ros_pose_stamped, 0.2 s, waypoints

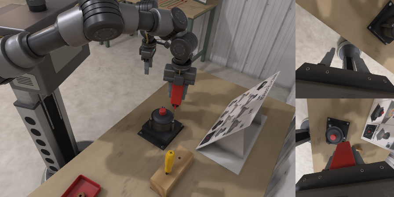R 612 -47 1094, -1 0 -100, 100 3 -1, 42. L 433 201 1032, -1 0 -100, 0 -100 0, 59. Base. Camera 662 -694 1616, -19 74 -65, 97 26 2
right_pose: {position: {x: 0.6124, y: -0.0467, z: 1.0943}, orientation: {x: -0.697, y: -0.717, z: 0.002, w: 0.002}}
right_gripper: {position: 0.0418}
left_pose: {position: {x: 0.4334, y: 0.2012, z: 1.0319}, orientation: {x: 1.000, y: 0.001, z: -0.004, w: 0.001}}
left_gripper: {position: 0.0593}
base: {forward: 0.0000, left: 0.0000, turn_left: 0.000}

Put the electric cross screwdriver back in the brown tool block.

right_pose: {position: {x: 0.6117, y: -0.0495, z: 1.1191}, orientation: {x: -0.708, y: -0.706, z: 0.002, w: 0.002}}
right_gripper: {position: 0.0317}
left_pose: {position: {x: 0.4315, y: 0.2008, z: 1.0324}, orientation: {x: 1.000, y: 0.001, z: -0.003, w: 0.001}}
base: {forward: -0.0001, left: 0.0000, turn_left: 0.000}
